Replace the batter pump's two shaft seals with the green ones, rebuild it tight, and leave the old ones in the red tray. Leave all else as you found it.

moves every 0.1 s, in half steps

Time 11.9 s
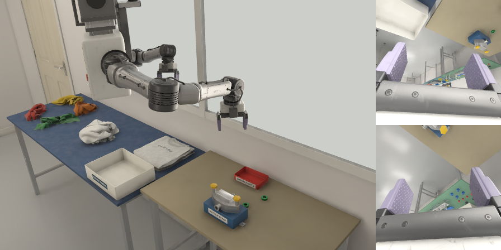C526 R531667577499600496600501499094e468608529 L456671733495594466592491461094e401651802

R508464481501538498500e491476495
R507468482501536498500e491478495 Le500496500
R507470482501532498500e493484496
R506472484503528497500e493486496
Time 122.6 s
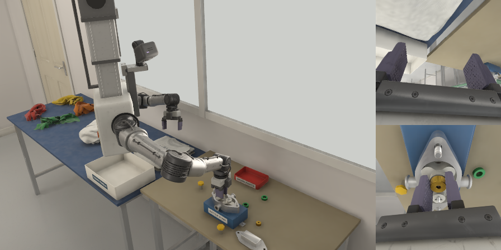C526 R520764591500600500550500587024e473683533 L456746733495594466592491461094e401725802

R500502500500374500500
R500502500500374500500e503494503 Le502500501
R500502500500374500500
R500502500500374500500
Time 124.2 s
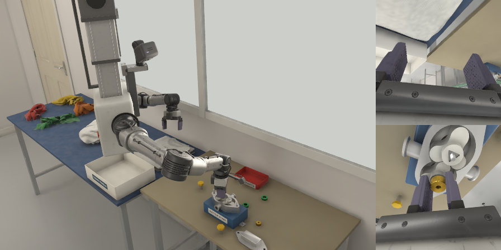C526 R520763590500600500489500401024e474682533 L456746733495594466592491461094e401725802

R500502500500376500500
R500502500500376500500
R500502500500382500510
R500502500500424500506
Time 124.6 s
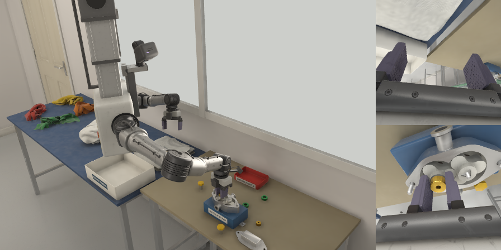C526 R520763591500600500566500425024e474682533 L456746733495594466592491461094e401725802

R500502500500470500500
hold
hold
R500498500500500500500
hold
R500500500
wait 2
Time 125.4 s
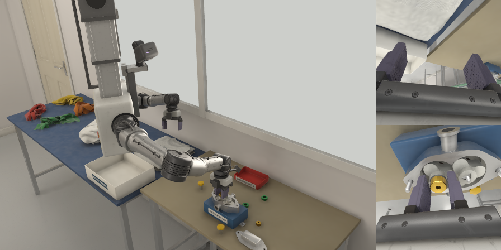C526 R520764590500600500570500429030e473682533 L456746733495594466592491461094e401725802

hold
R500500500500550500500
R500500500500598500500
R500500500500624500500
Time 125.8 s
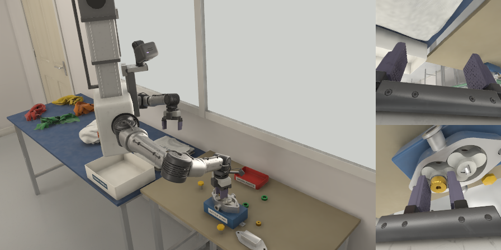C526 R520764591500600500544500410030e473683533 L456746733495594466592491461094e401725802

R500500500500624500500e500500497
R500500500500626500500
R500500500500626500500
R498500499500626500500e498504499
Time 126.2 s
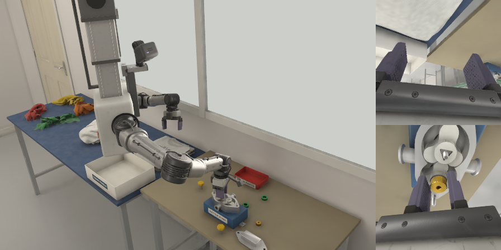C526 R520764590500600500448500415030e473684532 L456746733495594466592491461094e401725802

R500500500500626500500
R500500500500626500500
R500500500500626500500e502502501
R500500500500626500500
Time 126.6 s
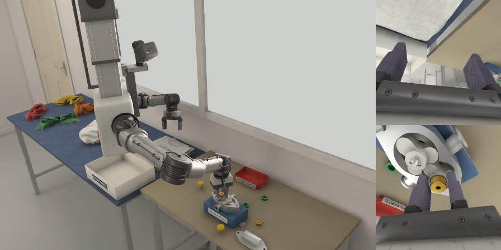C526 R520764590500600500403500476030e473685532 L456746733495594466592491461094e401725802

R500500500500626500500
R500500500500626500500e498504499
R500500500500626500500
R500500500500626500500e502500501
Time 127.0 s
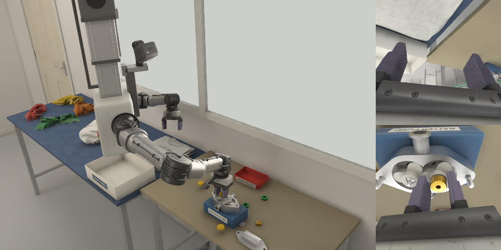C526 R520763591500600500420500560030e473685532 L456746733495594466592491461094e401725802

R498502499500624500500
R500500500500624500500
R500500500500626500500e498504499
R500500500500626500500
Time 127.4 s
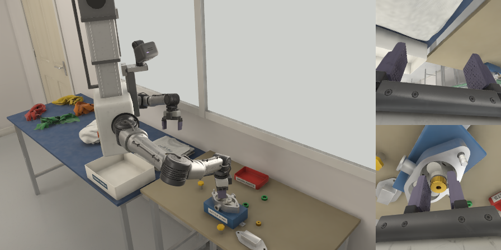C526 R520764590500600500496500600030e472686532 L456746733495594466592491461094e401725802

R500500500500626500500e502500501
R500500500500626500500
R502498501501618498483
R500500500500576500500
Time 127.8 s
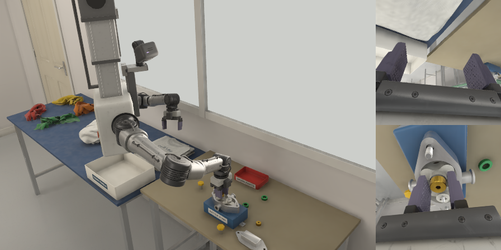C526 R520763591500600500579500561030e472686532 L456746733495594466592491461094e401725802

R500500500500530500500
hold
hold
hold
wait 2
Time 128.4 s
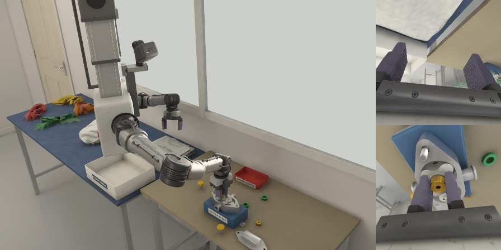C526 R520764590500600500583500557024e472687532 L456746733495594466592491461094e401725802

R500500500500452500500e503496503
R500500500500402500500
R500500500500376500500
R500500500500374500500e503496503
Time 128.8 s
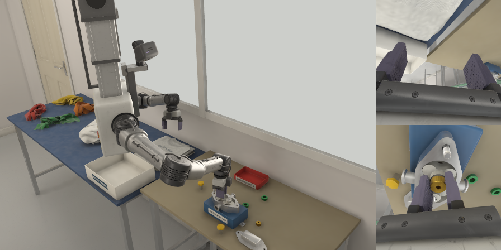C526 R520764590500600500531500595024e472686532 L456746733495594466592491461094e401725802

R500500500500374500500
R500500500500376500500
R500500500500376500500e501494498
R500500500500374500500
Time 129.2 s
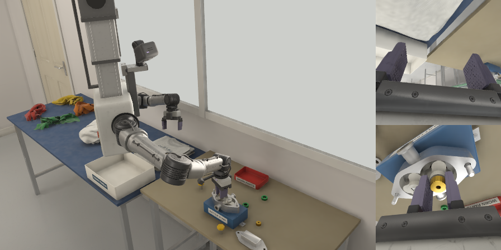C526 R520763591500600500446500584024e472685532 L456746733495594466592491461094e401725802

R500500500500374500500
R500500500500374500500
R500500500500374500500e503496503
R500500500500374500500
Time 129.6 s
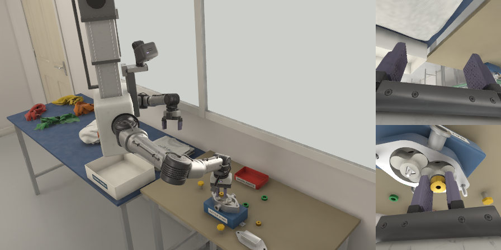C526 R520763591500600500402500521024e472685532 L456746733495594466592491461094e401725802

R500500500500376500500
R500500500500376500500e503492500
R500500500500374500500
R500500500500374500500
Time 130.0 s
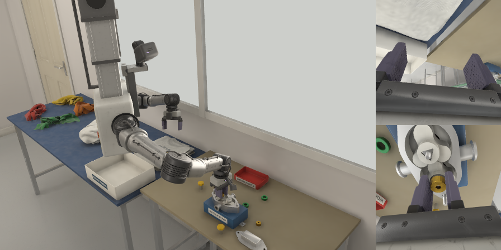C526 R520763591500600500429500430024e473684532 L456746733495594466592491461094e401725802

R500500500500374500500
R500500500500374500500e503494500
R500500500500374500500
R500500500500376500500
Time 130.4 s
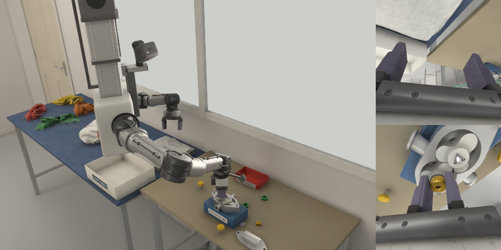C526 R520763590500600500510500400024e473683532 L456746733495594466592491461094e401725802

R500500500500374500500
R500500500500382500510e503494500
R500500500500424500506
R500500500500470500500
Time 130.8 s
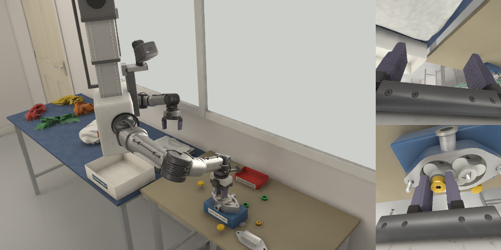C526 R520763590500600500569500428024e473682533 L456746733495594466592491461094e401725802

hold
hold
hold
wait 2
R500500500500548500500
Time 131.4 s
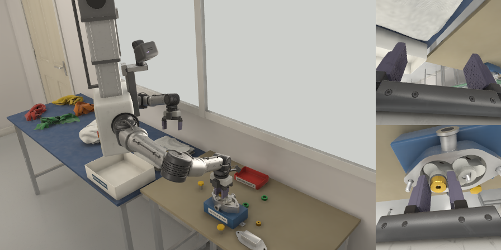C526 R520763590500600500569500428030e473683533 L456746733495594466592491461094e401725802

R500500500500598500500
R500500500500624500500e500502500
R500500500500626500500
R500500500500626500500
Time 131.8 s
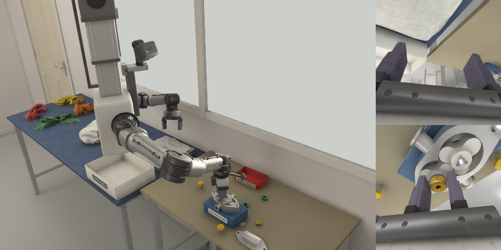C526 R520763591500600500500500400030e473683532 L456746733495594466592491461094e400725802

R500502500500626500500e500502497
R500500500500626500500
R502498501500626500500
R500498500500626500500
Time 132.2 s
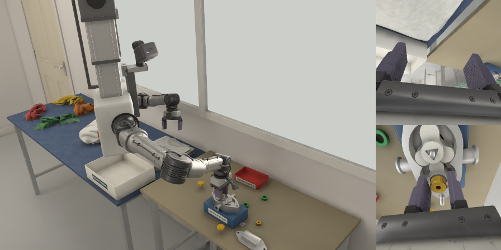C526 R520763590500600500422500437030e473684532 L456746733495594466592491461094e401725802

R500500500500624500500e502502501
R498500499500626500500
R500500500500626500500
R500502500500626500500e502502501
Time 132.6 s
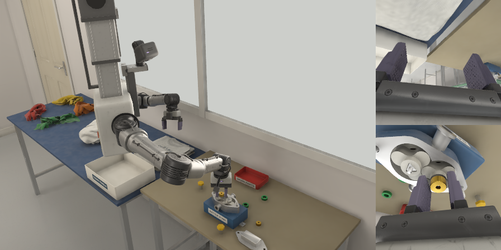C526 R520763590500600500402500521030e472685532 L456746733495594466592491461094e401725802

R500500500500626500500
R500500500500626500500
R500500500502626501500e502502501
R500500500500626500500
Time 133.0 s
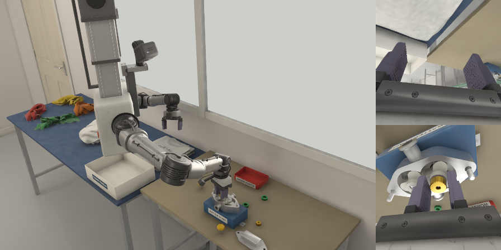C526 R519764590500600500455500589030e472685532 L456746733495594466592491461094e401725802

R500498500500624500500
R500500500500624500500
R500500500500618500483e500502500
R500500500500578500500
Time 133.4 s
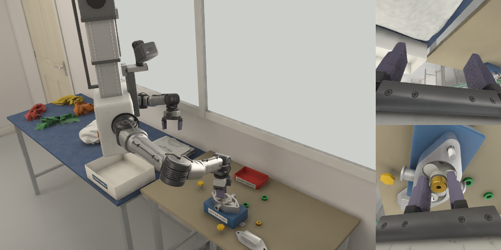C526 R520763590500600500530500595030e472686532 L456746733495594466592491461094e401725802

hold
hold
hold
hold
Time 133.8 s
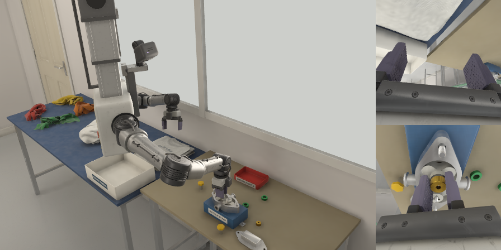C526 R520763590500600500551500586024e472686532 L456746733495594466592491461094e401725802

R500500500500456500500
R500500500500410500500
R500500500500386500500e503496503
R500500500500386500500
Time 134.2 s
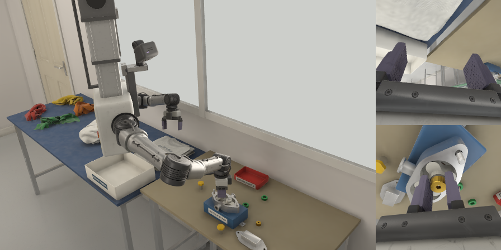C526 R520763590500600500493500600024e472686532 L456746733495594466592491461094e401725802

R500500500500386500500
R500500500500386500500e501494498
R500500500500386500500
R500500500500386500500
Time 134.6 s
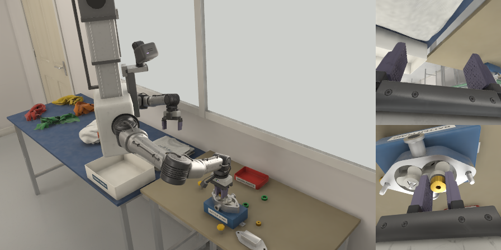C526 R520763590500600500423500564024e472685532 L456746733495594466592491461094e401726802

R500500500500386500500
R500500500500386500500e503494503
R500500500500386500500
R500500500500386500500
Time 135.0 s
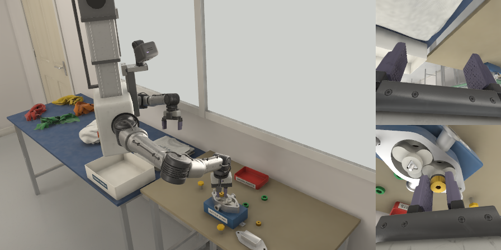C526 R520763590500600500400500499024e473684532 L456746733495594466592491461094e401725802

R500500500500386500500
R500500500500386500500e503494500
R500500500500386500500
R500500500500386500500
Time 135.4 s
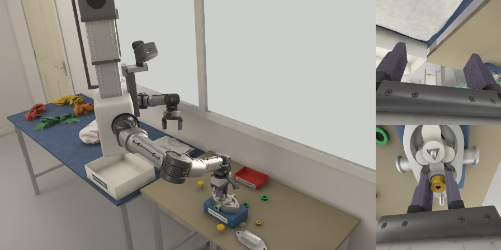C526 R520763590500600500439500421024e473684532 L456746733495594466592491461094e401725802

R500500500500384500500
R500500500500384500500e504494501
R500500500500386500500
R500500500500386500500
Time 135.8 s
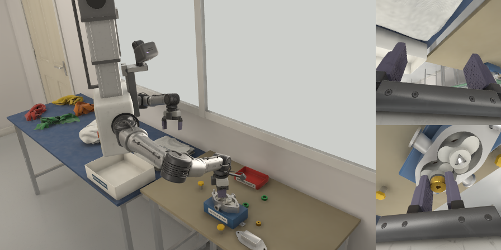C526 R520763591500600500516500401024e473683532 L456746733495594466592491461094e401725802

R500500500500386500500
R500500500500394500510e503496500
R500500500500432500506
R500500500500472500500
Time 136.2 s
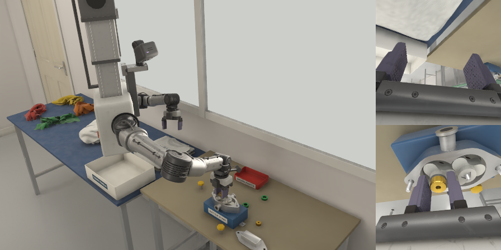C526 R520763591500600500569500428032e473683533 L456746733495594466592491461094e401725802

hold
hold
hold
R500500500500550500500
R500500500500598500500
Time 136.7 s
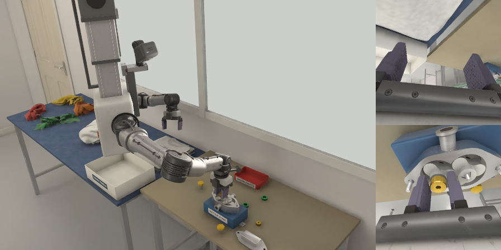C526 R520763591500600500561500421030e473683532 L456746733495594466592491461094e401725802

R500500500500622500500e500502500
R500500500500624500500
R500500500500626500500
R500502500500626500500e501500498
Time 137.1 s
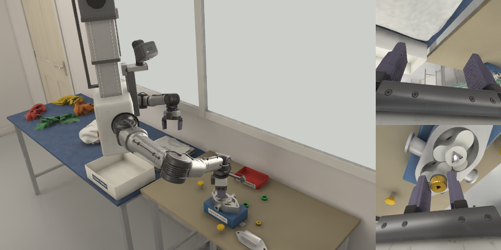C526 R520763590500600500478500402030e473684532 L456746733495594466592491461094e400725802

R500500500500626500500
R500498500500626500500
R500500500500626500500
R500502500500624500500e503502503
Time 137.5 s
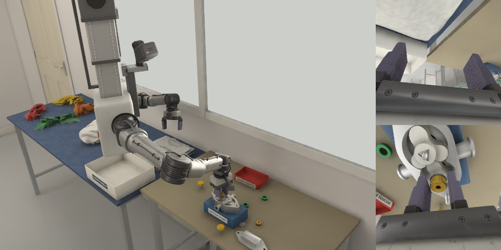C526 R520763591500600500410500456030e472684532 L456746733495594466592491461094e401725802

R500500500500624500500
R500498500500626500500
R500500500500626500500e500504500
R500500500500626500500
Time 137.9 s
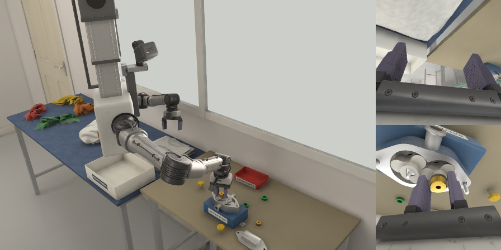C526 R520763590500600500409500542030e472685532 L456746733495594466592491461094e401725802

R500500500500626500500
R498500499502626501500e500500500
R500500500500624500500
R502500501500624500500
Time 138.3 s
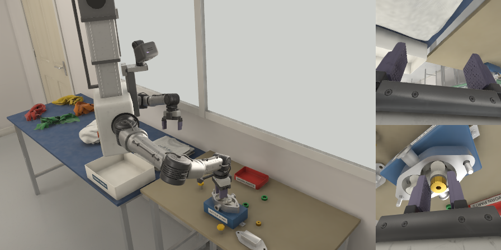C526 R520763590500600500475500597030e472685532 L456746733495594466592491461094e401725802

R500500500500626500500
R500500500500618500483e500502500
R500500500500576500500
R502500501501530498500
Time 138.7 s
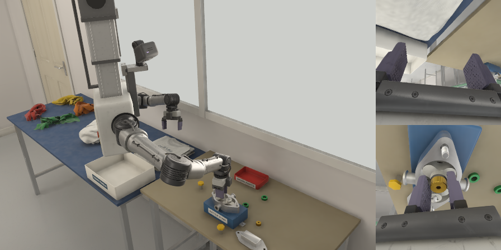C526 R520763590500600500548500588025e472686532 L456746733495594466592491461094e401725802

R500500500
R500500500500500500500
hold
hold
R500500500500450500500
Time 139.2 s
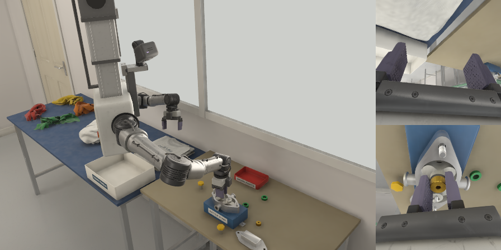C526 R520763590500600500551500586024e472686532 L456746733495594466592491461094e401725802

R500500500500402500500
R500500500500376500500e503496503
R500500500500376500500
R500500500500374500500
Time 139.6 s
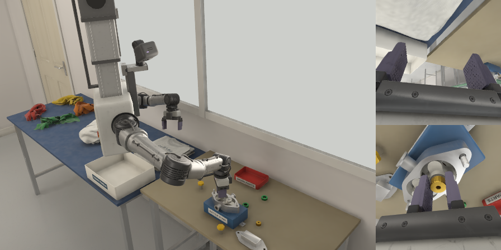C526 R520763590500600500476500597024e472685532 L456746733495594466592491461094e400725802

R500500500500374500500e503494500
R500500500500374500500
R500500500500374500500
R500500500500374500500
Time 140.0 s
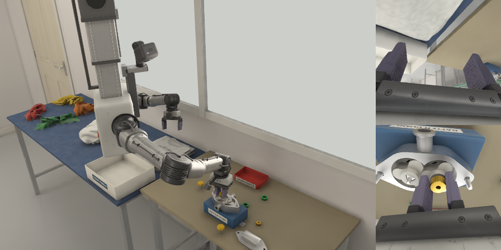C526 R520763590500600500409500542024e472685532 L456746733495594466592491461094e401726802

R500500500500376500500e505494504
R500500500500376500500
R500500500500374500500
R500500500500374500500
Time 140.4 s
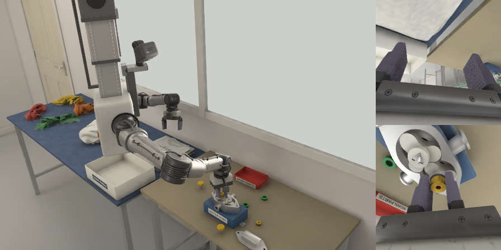C526 R520763590500600500410500457024e473684532 L456746733495594466592491461094e401725802

R500500500500374500500e503494500
R500500500500374500500
R500500500500374500500
R500500500500374500500e503496500
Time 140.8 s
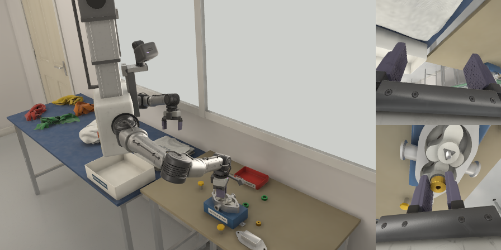C526 R520763590500600500477500403024e473684532 L456746733495594466592491461094e401725802

R500500500500376500500
R500496500500376500500
R500492500500382500500e501494498
R500494500500422500500e498494499
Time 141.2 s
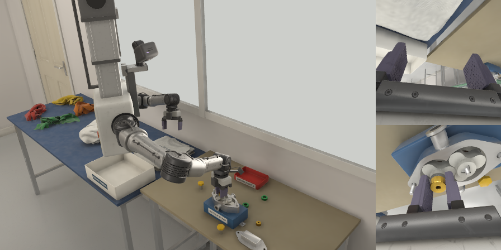C526 R520762590500600500559500419024e473683532 L456746733495594466592491461094e401725802

hold
hold
hold
R500482500
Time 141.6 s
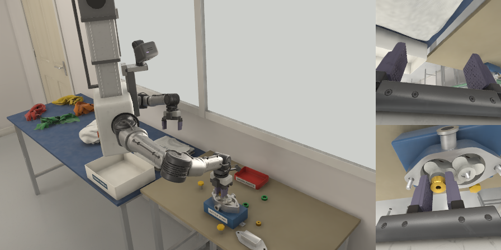C526 R520762590500600500570500428024e473683532 L456746733495594466592491461094e401725802

R499468504500502500500
R488460521500514500500
R472466542500530500500
R453488573500550500500e527492523
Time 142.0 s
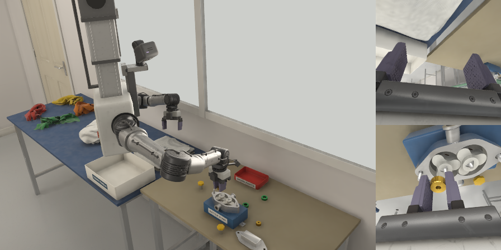C526 R517755595500600500562500422024e473681532 L456746733495594466592491461094e401725802

R440512596500566500500e547500540
R433530606500574500500e561506555
R434540602502572501500
R447560581502560501500
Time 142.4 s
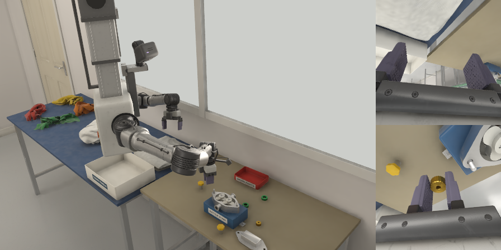C526 R504760615500600500519500402024e484682542 L456746733495594466592491461094e401725802

R464578558500542500500
R480592530500524500500
R491596513
R499588502
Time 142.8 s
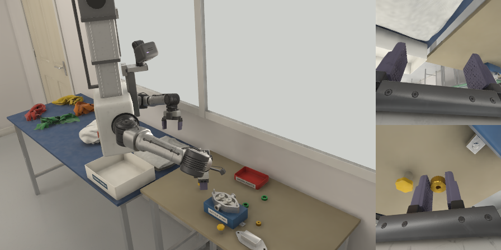C526 R499778623500600500498500400024e491693552 L456746733495594466592491461094e401725802

R501570498e509534521
R501548498e507518514
R500530500
R500514500
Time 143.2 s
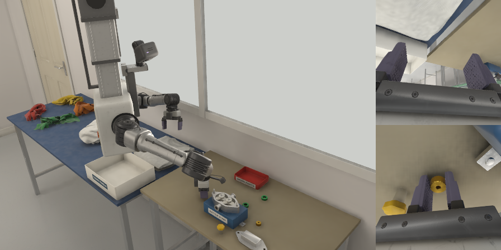C526 R499789623500600500499500400024e492698555 L456746733495594466592491461094e401725802

R500504497500502500500
hold
R500500500
R500500500500500500512
hold
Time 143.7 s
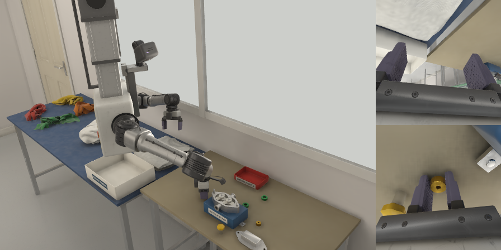C526 R499790623500600500498500400024e492698555 L456746733495594466592491461094e401725802

R500498500
hold
hold
hold
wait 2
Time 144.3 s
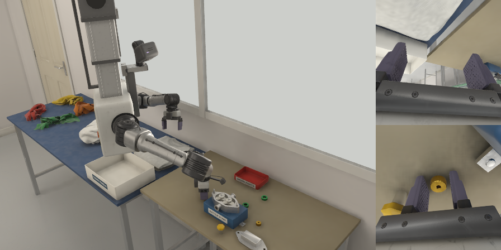C526 R499789623500600500498500400036e492698555 L456746733495594466592491461094e401725802

R500484500
R500462500
R500436500
R501418498
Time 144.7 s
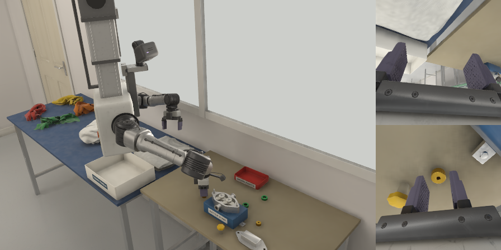C526 R499782623500600500498500400036e491695553 L456746733495594466592491461094e401725802

R503410497
R506410492500504500500
R517416477500514500500
R532426456500526500500
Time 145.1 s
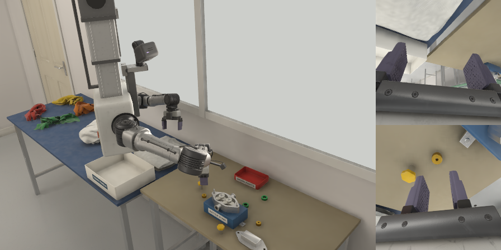C526 R500766622500600500496500400036e488686547 L456746733495594466592491461094e401725802

R552446426500540500500e451472443
R567466402500554500500e444480442 Le500498500
R575480390499560502500
R578488390500562500500
